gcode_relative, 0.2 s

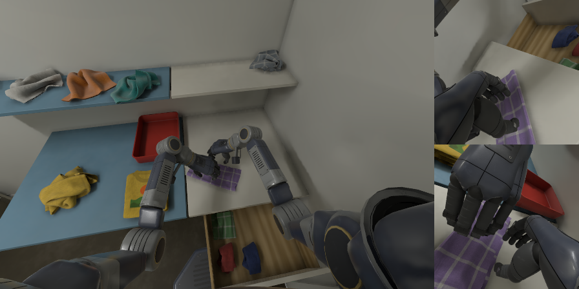R 525 -98 824, 0 1 -100, 45 89 1, 44, tips 15 17 124, 21 76 125, 4 76 125, -13 76 122, -27 79 109. L 450 -31 829, 11 -9 -99, 36 93 -4, 43, tips 15 -18 124, 21 -76 125, 4 -76 126, -13 -77 121, -28 -79 109. Base. Head -10 52. Camera 113 -18 1491, 60 -10 -79, -17 -98 0

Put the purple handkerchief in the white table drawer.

T1 G91 G1 X-0.3 Y7.3 Z-7.0 A0.0 B0.2 C-0.9 S44.1
T2 G91 G1 X-1.7 Y-8.3 Z-9.7 A0.9 B-1.9 C-6.0 S43.6
